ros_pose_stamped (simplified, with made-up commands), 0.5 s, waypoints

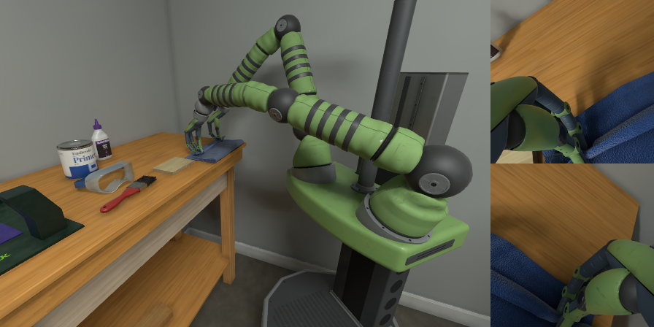R 313 -650 985, -15 13 -98, 75 -63 -20, 2, tips 15 29 146, 23 46 144, 6 46 143. L 450 -485 986, -15 13 -98, -75 63 20, 1, tips 15 -31 146, 23 -47 143, 6 -47 144. Camera 639 517 1324, -35 -86 -37, -93 38 1
right_pose: {position: {x: 0.3126, y: -0.6504, z: 0.9855}, orientation: {x: -0.901, y: -0.421, z: 0.043, w: 0.090}}
right_gripper: {position: 0.0019}
right_thumb: {thumb_x: 0.0150, thumb_y: 0.0295, thumb_z: 0.1464}
right_index: {index_x: 0.0234, index_y: 0.0465, index_z: 0.1437}
right_middle: {middle_x: 0.0061, middle_y: 0.0463, middle_z: 0.1433}
left_pose: {position: {x: 0.4497, y: -0.4848, z: 0.9864}, orientation: {x: 0.420, y: -0.902, z: -0.093, w: 0.041}}
left_gripper: {position: 0.0005}
left_thumb: {thumb_x: 0.0145, thumb_y: -0.0315, thumb_z: 0.1460}
left_index: {index_x: 0.0232, index_y: -0.0471, index_z: 0.1434}
left_middle: {middle_x: 0.0059, middle_y: -0.0469, middle_z: 0.1436}

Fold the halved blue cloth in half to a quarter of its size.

right_pose: {position: {x: 0.3125, y: -0.6505, z: 0.9855}, orientation: {x: -0.901, y: -0.421, z: 0.043, w: 0.090}}
right_gripper: {position: 0.0410}
right_thumb: {thumb_x: 0.0149, thumb_y: 0.0121, thumb_z: 0.1464}
right_index: {index_x: 0.0232, index_y: 0.0689, index_z: 0.1435}
right_middle: {middle_x: 0.0063, middle_y: 0.0681, middle_z: 0.1434}
left_pose: {position: {x: 0.4489, y: -0.4842, z: 0.9860}, orientation: {x: 0.420, y: -0.902, z: -0.093, w: 0.041}}
left_gripper: {position: 0.0412}
left_thumb: {thumb_x: 0.0147, thumb_y: -0.0114, thumb_z: 0.1462}
left_index: {index_x: 0.0232, index_y: -0.0690, index_z: 0.1437}
left_middle: {middle_x: 0.0061, middle_y: -0.0686, middle_z: 0.1437}
